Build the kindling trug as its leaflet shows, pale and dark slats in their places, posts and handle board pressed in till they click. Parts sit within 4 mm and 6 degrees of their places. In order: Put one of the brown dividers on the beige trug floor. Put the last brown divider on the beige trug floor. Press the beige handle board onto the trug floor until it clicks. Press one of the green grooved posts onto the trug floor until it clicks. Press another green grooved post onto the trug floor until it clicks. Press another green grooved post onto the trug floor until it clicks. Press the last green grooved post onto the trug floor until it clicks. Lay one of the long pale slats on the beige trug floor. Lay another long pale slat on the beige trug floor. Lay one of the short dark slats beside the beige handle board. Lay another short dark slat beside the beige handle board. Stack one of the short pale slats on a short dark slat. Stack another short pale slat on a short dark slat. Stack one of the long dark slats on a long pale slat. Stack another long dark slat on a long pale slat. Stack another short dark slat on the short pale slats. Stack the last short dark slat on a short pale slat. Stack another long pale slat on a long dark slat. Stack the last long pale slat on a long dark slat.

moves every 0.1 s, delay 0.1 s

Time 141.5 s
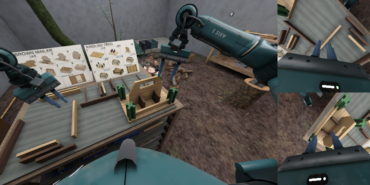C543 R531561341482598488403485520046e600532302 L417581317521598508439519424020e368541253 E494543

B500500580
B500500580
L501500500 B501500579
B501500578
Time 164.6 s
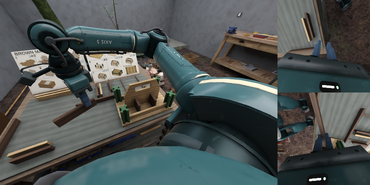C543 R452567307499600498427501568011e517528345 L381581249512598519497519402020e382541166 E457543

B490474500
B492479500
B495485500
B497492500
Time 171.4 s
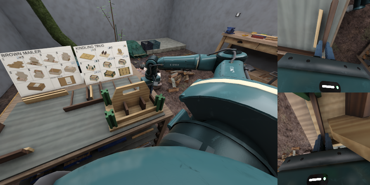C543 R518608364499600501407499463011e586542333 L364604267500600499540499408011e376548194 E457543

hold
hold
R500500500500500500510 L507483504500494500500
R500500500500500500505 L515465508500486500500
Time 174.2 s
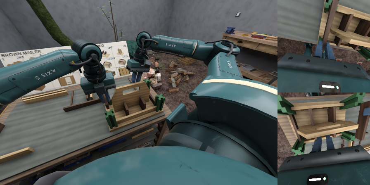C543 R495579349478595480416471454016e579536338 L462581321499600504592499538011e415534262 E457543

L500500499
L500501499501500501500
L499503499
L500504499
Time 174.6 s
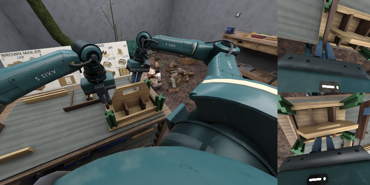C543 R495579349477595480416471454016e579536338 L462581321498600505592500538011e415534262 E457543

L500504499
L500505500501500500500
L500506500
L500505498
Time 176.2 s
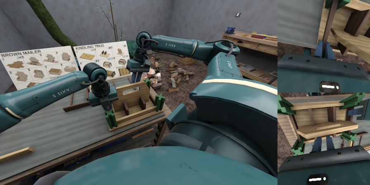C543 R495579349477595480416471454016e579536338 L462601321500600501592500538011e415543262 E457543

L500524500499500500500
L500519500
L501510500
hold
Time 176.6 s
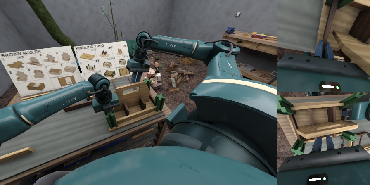C543 R495579349477595480416471454016e579536338 L462610320500600500592500538011e416549262 E457543

L500500500
hold
L500500500500500500515
hold
hold
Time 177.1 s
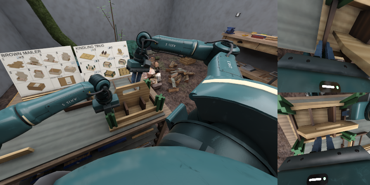C543 R495579349477595480416471454016e579536338 L462610320500600500592500538016e416549263 E457543

hold
L500498500
L500486500
R497499500 L500473500
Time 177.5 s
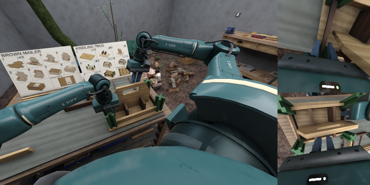C543 R495579349477595480416471454016e579536338 L463609320500600500592500538026e416549263 E457543

R482496503502501499500 L499463499500497500500
R464494507505502498500 L496461498500493500500
R452495510506503498500 L481473491500487500500
R447498511506503498500e449487516 L465487484500481500500
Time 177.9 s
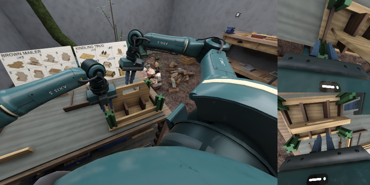C543 R485577351479597485415474454016e571534342 L461594320500600500589500545026e415541262 E457543

R445500511507503498500e447486512 L455498480499478500500
R446499511507503498500 L454504478499477500500
R446500512507503498500 L454507477499477500500
R446502511507503498500 L454508478500477500500
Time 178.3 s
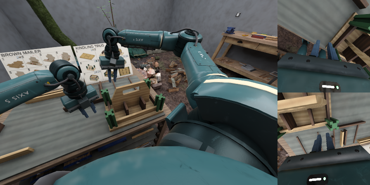C543 R461576356482598494412482456016e548529348 L442593311500600500569500572026e401540252 E457543

R447505511507503498500 L453508478500477500500
R448509511508502498500 L454508478499477500500
R449517511508502498500 L454508478499477500500
R452524511507503499500 L454509479500477500500
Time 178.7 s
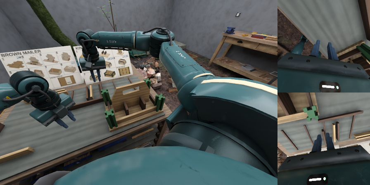C543 R438579361486599505410489458016e522528346 L421597301500600499540501592026e388542237 E457543

R459533510507503499500 L453509478500477500500
R467538508507503498500 L454508478499477500500
R476538507506502498500 L454508478499477500500
R484534505505501499500 L454508479500478500500
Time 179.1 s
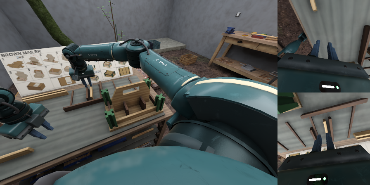C543 R421594365490598514408496462016e501534339 L401600291500600499506501600026e381544222 E457543

R493521503503501500500 L454508479500478500500
R498507502 L456508480500478500500
L462507482500481500500
L469506485500485500500
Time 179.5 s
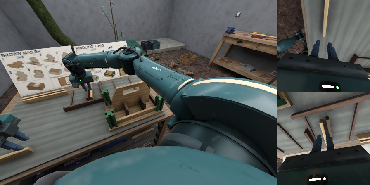C543 R418601366491598518407498463016e495539335 L381604282501600499472501596026e378546210 E457543

L483503492500491500500
L494500498
L500499500
hold
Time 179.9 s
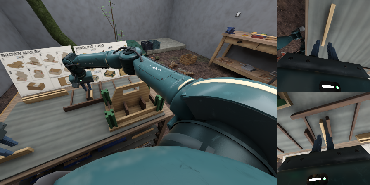C543 R418601366491598518407498463016e495539335 L375605279501600499462501592026e377547205 E457543

R500501500 L500502500
R501507500 L500510500
R501514500500501499500 L500518501499500501500
R500519501 L500521501
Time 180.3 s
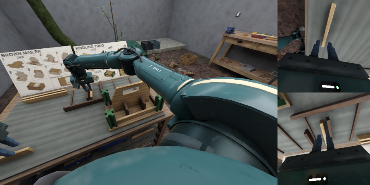C543 R418603366491598518407498463016e495540335 L375608279501600499462501592026e377547205 E457543

R500521500 L500521500
R501521500 L500518501
R500517500 L500514501
R500510500 L500508500
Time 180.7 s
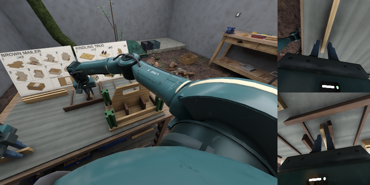C543 R418613366492598518407499463016e493546334 L375617280500600498462501592026e378551207 E457543

hold
R500500500
hold
R499500500500500500484 L500500500501500500474
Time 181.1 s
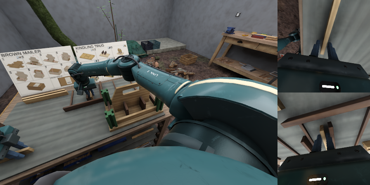C543 R418614366492598518407499464016e493546334 L375618279500600499462501592026e378552207 E457543

hold
R500500499
hold
R500498500 L500498501
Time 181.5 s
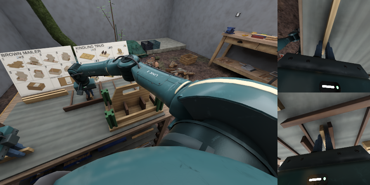C543 R418614366492598518407499463011e493546334 L375618279500600499462501592011e378552206 E457543

R500490500 L500490500
R500481500 L500480500
R501474501 L500475500
R500474500 L500474500
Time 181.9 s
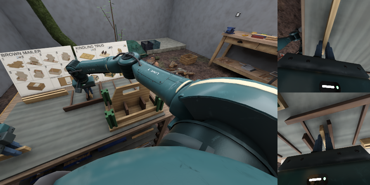C543 R418608366492598518407499463011e494544334 L375612279500600500462500592011e377550206 E457543

R500484500 L500484500
hold
R500500501 L500500500
hold
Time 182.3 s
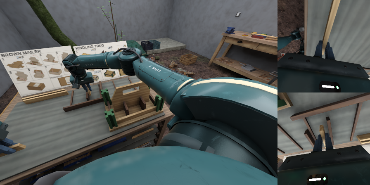C543 R418603366492598518407499463011e494540335 L375606279500600499462501592011e377547205 E457543

R501498500500501500500 L501497500500502501500
R504487500501509500500 L506483503500508501500
R508475501501517500500 L513468506500514501500
R512468500500522500500 L521460510500519501500
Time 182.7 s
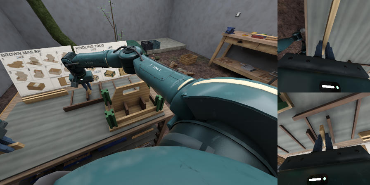C543 R419599366493598519404499472011e495539335 L377601280499600500469500595011e377546206 E457543

R514464500500525500500e505476501 L529461513500521501500e502480516
R517461501500528500500 L535467517500521501500
R521458501501531500500 L540473519500522500500
R526457500501534500500 L543481520500522500500
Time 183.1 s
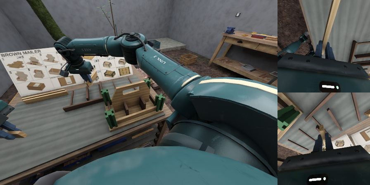C543 R426582366502598520401499512011e497529336 L390586287498600500501500600011e378538212 E457543

R531457500500536499500 L545488521500521501500
R537460500500536499500 L547494522500521501500
R542465499500536500500 L547497523500522500500
R547472500501537500500 L547499523501522500500
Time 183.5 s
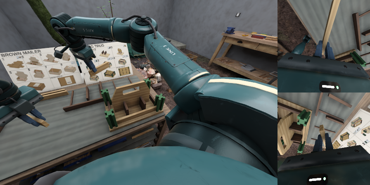C543 R443563366514598516425500566011e508517339 L413581297497600501537500593011e384535229 E457543

R550479500501537499500 L547500522501521501500
R553489499500536499500e542487509 L547500522501521501500
R555496499500536500500e546487507 L547500523500521500500
R556499499500537500500e549492505 L547500523500521500500
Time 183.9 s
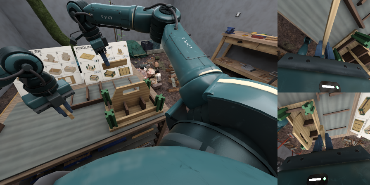C543 R463557365520598509464499593011e522513342 L431581306497600503562500578011e391535241 E457543

R555501499500537499500 L547500522501522501500
R554502499500537499500 L546501522501521501500
R554504498500537499500 L545502521501520500500
R553508498500536499500 L539504518501518500500
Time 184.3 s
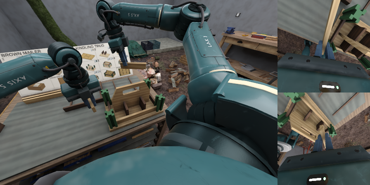C543 R487557365522597497520499598011e543512343 L451581316497600504584500554011e405534255 E457543

R551513498500536499500 L531506515501515500500
R545519499501534499500 L517505508501508500500
R539524499501532499500
R531528499500530499500 L499500500500500500500
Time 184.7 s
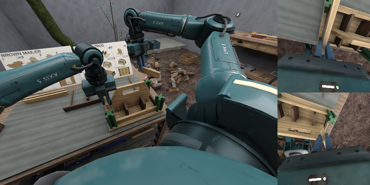C543 R508564364518597486567498574011e564518341 L462583321498600505592500538011e415535262 E457543

R523530499500526500500
R517530499500523500500
R512526499500520499500
R506515500501511499500
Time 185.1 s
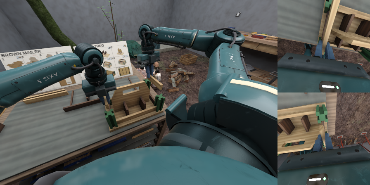C543 R518577363511597480590498543011e576527338 L462583321498600505592500538011e415535262 E457543

R501505500501503500500
hold
hold
R499501500499500502500 L500504500
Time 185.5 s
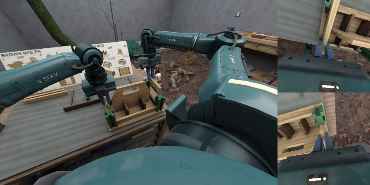C543 R519579363511597480593498537011e578529338 L462583321498600505592500539011e415535262 E457543

R499504499499500504500 L500507499501500500500
R499505499 L500508499
R499504500 L500507499501500501500
R500505500 L500505499
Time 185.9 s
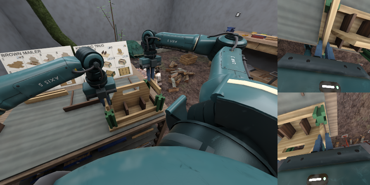C543 R518581363507598479593501537011e579530337 L462586321497600506592500539011e414536262 E457543

R500506501499500500500 L501503498500500500500
R500505502 L501503499498500498500
R499503502500500500500 L500504500496500498500
R499504501503500501500 L500503500496500499500
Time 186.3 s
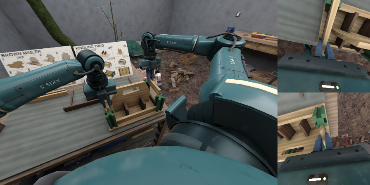C543 R518583364507597478593502537011e579531337 L462588320499600504592500539011e414537262 E457543

R500505499505500502500
L500501500
hold
hold
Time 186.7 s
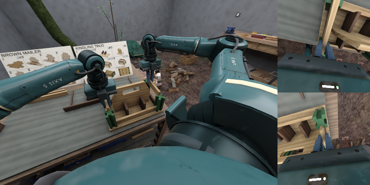C543 R518585364505598483593501537011e581532336 L462588320499600502592501539011e415538262 E457543

hold
R500512500 L500511500
R500523500501500500500 L500523501
R501528500 L500528501
R501526500 L500526500
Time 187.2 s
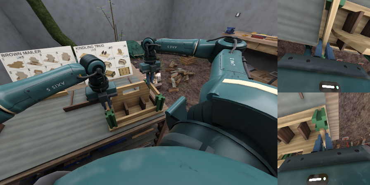C543 R518589364506598483593501537011e581533337 L462593320499600502592501539011e415540263 E457543

R500522500 L500522500
R500518500 L500519500
R500510500 L500511501
R500503500
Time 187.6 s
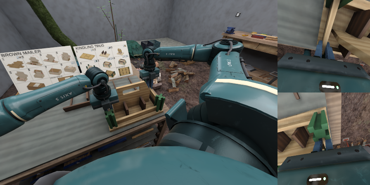C543 R518600364506598483593501537011e580535337 L462603320499600501592501539011e415545262 E457543

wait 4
L500499500
hold
hold
hold
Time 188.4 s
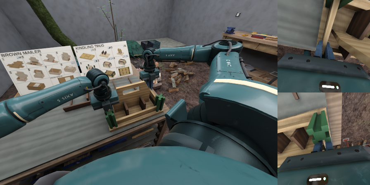C543 R518600364505598483593501537011e580535337 L462604321499600502592501539011e415546262 E457543

R500500500500500500515 L499500500500500499515
hold
L500500500500500500500
hold
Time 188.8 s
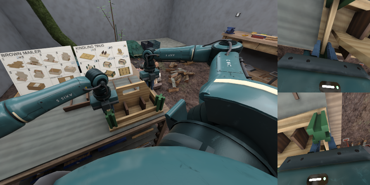C543 R518600364505598483593501537026e580535337 L462604321500600502592500539026e415546262 E457543

R500492500 L500493500
R500477500e500493499 L500480500
R498464500500498501500 L496469497
R496456500500495501500 L488465494
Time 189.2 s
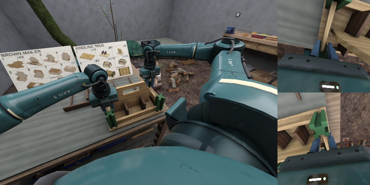C543 R518594364505598483593501538026e581533337 L462598320499600502592500538026e415544262 E457543

R484461498501490502500 L475472489501500501500
R464476495501483504500 L462486484502500501500
R450490492501479505500 L453497481502500501500
R444498491502478506500e462484514 L451502480
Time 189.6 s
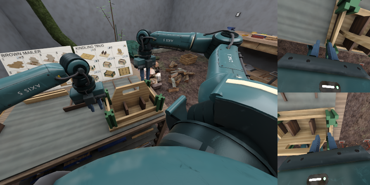C543 R505580362503599486581505558026e572527340 L447589314498600504592500539026e402538253 E457543

R444501491502477507500e460485512 L452503479501500501500
R444502491502477506500 L453504479502500501500
R444503491503478506500 L452505479502500501500
R444504490502478506500 L452505479502500501500
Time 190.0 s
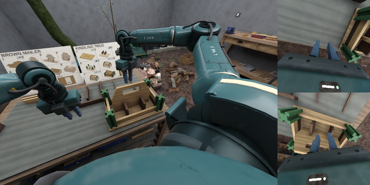C543 R483580358500599490559509580026e558522345 L428590306497600507592500538026e391539241 E457543

R444503491502478507500 L453504480
R444503491502478507500 L453504480501500501500
R444503491502478506500 L453505480502500501500
R444504490502478506500e453502496 L452505479502499501500
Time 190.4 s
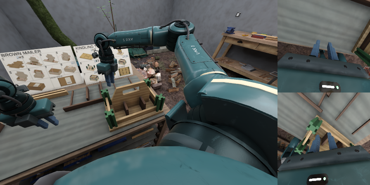C543 R458581354494599491528510596026e538522347 L407592297496599509592500539026e382540225 E457543

R444505490502477507500e454503493 L452504479502499501500
R445508491503477507500 L452504480502500501500
R447514491503478506500 L452505480502500501500
R449519492502478506500 L452505480502500501500
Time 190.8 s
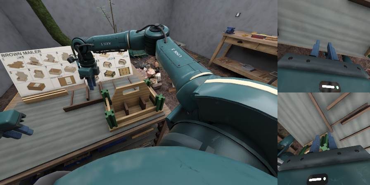C543 R434584350487599491493508599026e517524344 L386594288495599512592500539026e377542209 E457543

R457525493502480506500 L453504480502500501500
R469529495502483505500 L452504479
R483524498502488504500 L453504479502500501500
R494511500 L453505480502500501500
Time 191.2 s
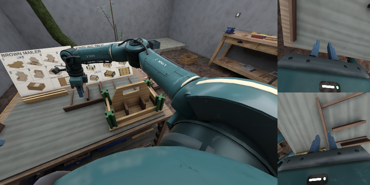C543 R417596347483598490465504593026e500533338 L365596279494599515592500539026e376543197 E457543

L453504480502499501500
R500500501500500500500 L454504480502499501500
R500500501 L457504482502500501500
L463504485e500497498
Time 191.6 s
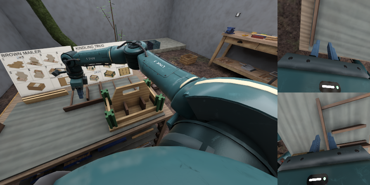C543 R416597347482598490462503593026e499535338 L344598270493598518592499540026e376545191 E457543

L475502489501500501500e500496498
L488500495e500499499
Le500500500
hold
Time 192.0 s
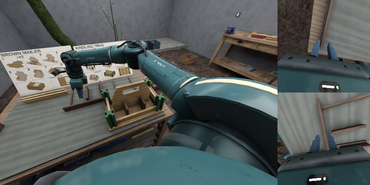C543 R416596347482598490462503593026e499535338 L335599266492598519592499539026e376543190 E457543

hold
hold
hold
L501501500
hold
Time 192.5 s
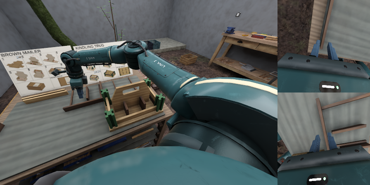C543 R416596347482598490462503593026e499535338 L335599266492598519592500539026e376543190 E457543

hold
hold
R500514500500500501500 L500506501499500500500
R500528500 L500514501498500500500
R500534501501500501500 L500521501
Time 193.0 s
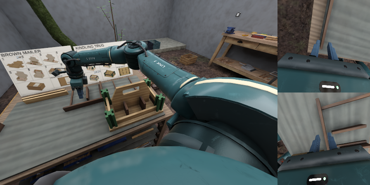C543 R416601347481598490462502593026e499538338 L335601266492598518592500539026e376544192 E457543

R499532501 L500524501
R500527499501500501500 L500525500
R500521500 L500524500
R500512501 L500521500
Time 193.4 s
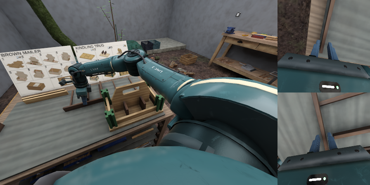C543 R416612347480598491462501593026e499543338 L335610266492598517592500539026e376547192 E457543

L500517500
L500510500
hold
hold
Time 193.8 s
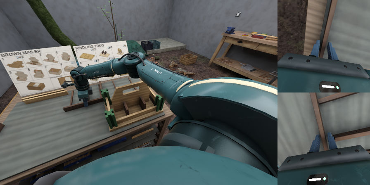C543 R416616347480598491463501593026e499545338 L335617266492598517592501539026e377550193 E457543

L500499500
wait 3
L499499500
hold
L500500500
